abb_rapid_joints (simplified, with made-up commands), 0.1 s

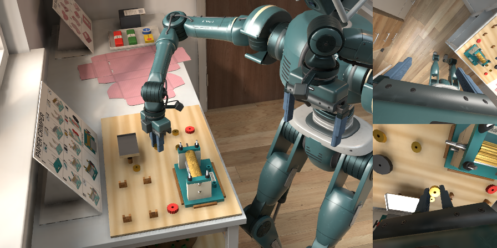R joints 75 72 -96 108 -101 72 -138, 400 -357 98, 2 0 -100, 7 100 0, 24. L joints 138 44 -107 96 -55 104 -129, 405 217 478, 0 0 -100, 0 -100 0, 110. Torso joints 414. Base. Camera 1103 657 1065, -51 -63 -58, -75 66 -4
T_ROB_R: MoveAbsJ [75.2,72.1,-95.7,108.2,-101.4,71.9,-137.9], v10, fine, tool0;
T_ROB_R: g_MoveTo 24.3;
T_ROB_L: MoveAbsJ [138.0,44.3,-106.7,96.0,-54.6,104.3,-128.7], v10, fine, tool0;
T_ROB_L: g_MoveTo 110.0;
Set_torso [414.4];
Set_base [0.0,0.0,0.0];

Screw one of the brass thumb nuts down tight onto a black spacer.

T_ROB_R: MoveAbsJ [80.1,73.0,-92.7,116.5,-98.5,80.0,-150.2], v400, fine, tool0;
T_ROB_R: g_MoveTo 13.8;
Set_base [-0.2,-0.1,0.0];
